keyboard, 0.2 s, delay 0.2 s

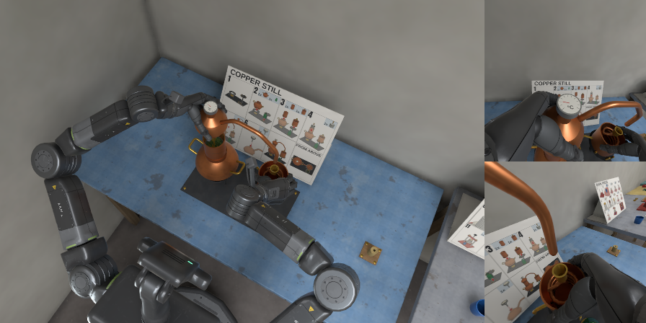R 98 1087 466, -6 76 64, 100 8 -1, 93, tips 15 -8 124, 21 99 125, 4 99 125, -12 99 121, -28 97 106. L -74 932 565, 61 72 -32, -38 -8 -92, 82, tips 16 4 125, 21 -94 125, 3 -93 126, -12 -90 121, -27 -89 109. Base. Camera 1294, 0 90 43, 100 0 0

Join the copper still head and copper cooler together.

R> x31 thumb 1 35 5 index -1 -18 1 middle 0 -5 1 little 0 4 -1 L> d1 l1 x15
